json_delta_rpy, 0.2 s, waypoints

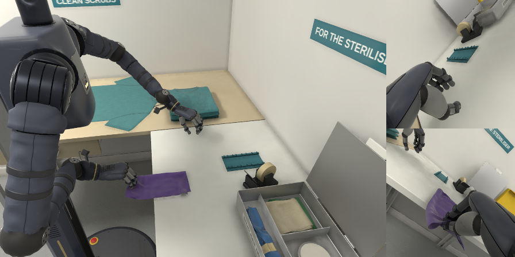R 204 -49 894, 47 -2 -88, 88 -4 47, 0, tips 14 39 126, 22 51 126, 3 49 126, -13 47 122, -27 49 109. L 517 180 912, 26 -23 -94, -70 63 -35, 34, tips 15 -22 124, 21 -71 126, 4 -72 125, -12 -72 122, -28 -74 109. Base. Camera 236 -794 1611, 23 80 -56, 96 -28 -1

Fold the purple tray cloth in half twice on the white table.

{"right": {"position": {"x": -4.5, "y": 0.8, "z": 2.7}, "rotation": {"roll": 0.3, "pitch": 2.0, "yaw": 0.0}, "thumb": {"thumb_x": 1.1, "thumb_y": 15.1, "thumb_z": -4.6}, "index": {"index_x": -1.3, "index_y": -8.7, "index_z": -3.3}, "middle": {"middle_x": 1.1, "middle_y": -5.2, "middle_z": -2.5}, "ring": {"ring_x": 0.0, "ring_y": -0.1, "ring_z": 0.0}, "little": {"little_x": 0.4, "little_y": 0.6, "little_z": -0.2}}, "left": {"position": {"x": 0.0, "y": -0.1, "z": -0.2}, "thumb": {"thumb_x": 0.0, "thumb_y": -0.1, "thumb_z": 0.0}, "index": {"index_x": 0.0, "index_y": -0.1, "index_z": 0.0}, "middle": {"middle_x": -0.1, "middle_y": 0.0, "middle_z": 0.5}, "little": {"little_x": 0.2, "little_y": 0.3, "little_z": -0.2}}}
